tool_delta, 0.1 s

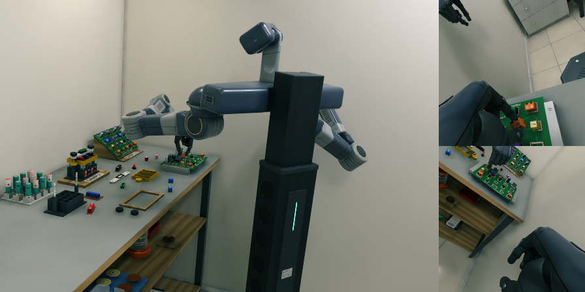R 340 488 2015, 0 100 0, -93 0 36, 11, tips 14 28 124, 15 66 125, 7 43 74, -10 40 66, -21 39 60. L -104 570 1957, 0 100 -1, -100 0 -9, 3, tips 15 -34 124, 16 -58 126, 7 -45 62, -11 -42 56, -22 -42 51. Base. Camera 650, 2 26 97, 100 -9 0

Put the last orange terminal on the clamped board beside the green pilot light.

R500500500500500500501t500500500i500499500m500500500r500500500l500500500 L467458503500499528497t502489497i502511496m500500500r500500500l501500500 B500500500
